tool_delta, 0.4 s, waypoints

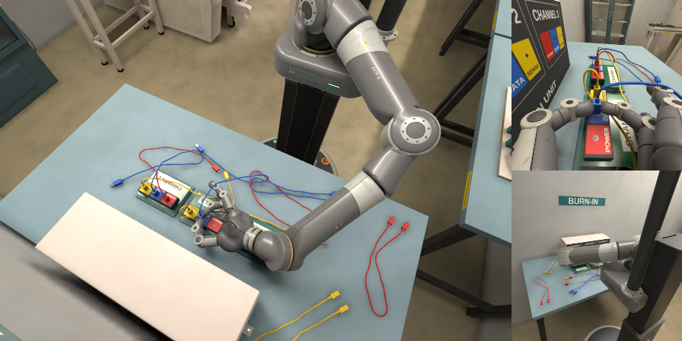R -151 776 275, -82 35 45, 48 -1 88, 9, tips 0 -17 157, 30 94 176, 0 16 160, -30 95 176. Base. Camera 839, 1 87 49, 100 -1 0

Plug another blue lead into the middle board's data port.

R488500507500500500491t500518489i500500500m500468478r500500500 B500500500
